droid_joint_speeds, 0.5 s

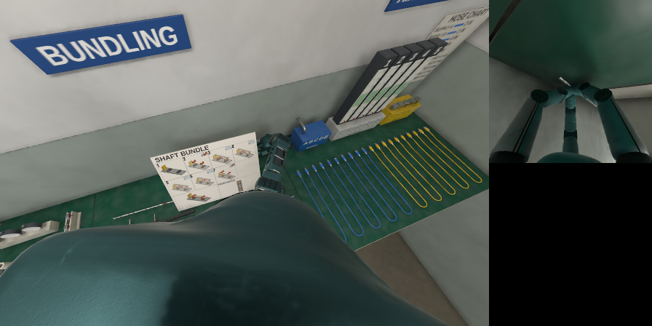R joints 3 29 56 20 -50 -152, 603 92 798, 3 62 -79, -89 37 26, 1, tips 0 -5 152, 8 5 152, -11 6 153. Torso joints 702. Base. Camera 92 18 1578, 46 13 -88, 27 -96 0

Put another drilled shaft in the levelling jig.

[0.00, -0.01, 0.03, 0.00, -0.01, 0.00, 1.00, 0.000, -0.010, 0.000, -0.009, -0.006, -0.006, 0.000, 0.000, 0.000, 0.000, 0.000, 0.000, 0.000]
